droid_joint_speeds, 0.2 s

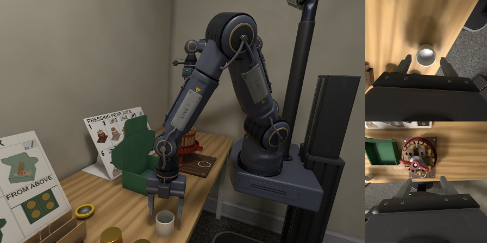R joints -34 23 -11 80 -14 85 23, 451 -99 393, 0 0 -100, 5 -100 0, 75. L joints 40 27 0 118 -36 26 -85, 313 423 69, 0 0 -100, -97 -25 0, 76. Torso joints 533. Base. Camera 100 876 482, 35 -91 -24, -93 -37 6

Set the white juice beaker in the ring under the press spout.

[0.00, 0.00, 0.00, 0.00, 0.00, 0.00, 0.00, 0.32, -0.04, 0.24, -0.12, -0.03, -0.13, -0.22, 0.12, 0.31, 0.000, 0.000, 0.000, 0.00]
